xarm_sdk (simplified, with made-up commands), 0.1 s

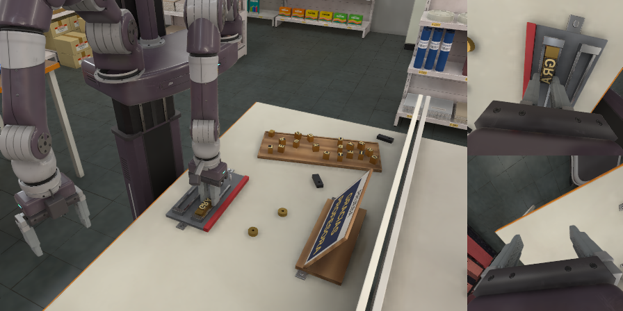R 294 -521 173, -1 1 -100, 0 100 1, 94. L 317 -133 34, 0 1 -100, -96 -27 0, 24. Base. Camera 945 -686 751, -57 59 -57, 73 69 -2
right.set_servo_cartesian([293.6, -521.1, 173.2, 179.6, -0.3, -180.0])
right.set_gripper_position(850)
left.set_servo_cartesian([317.2, -133.0, 34.5, 179.9, 0.7, -74.2])
left.set_gripper_position(221)
base.move(0.0, 0.0, 0.0)

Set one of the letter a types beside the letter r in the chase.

right.set_servo_cartesian([293.6, -521.3, 173.1, 179.6, -0.3, -180.0])
left.set_servo_cartesian([317.0, -133.7, 34.1, 179.9, 0.6, -74.2])
left.set_gripper_position(307)
base.move(0.0, 0.1, 0.0)
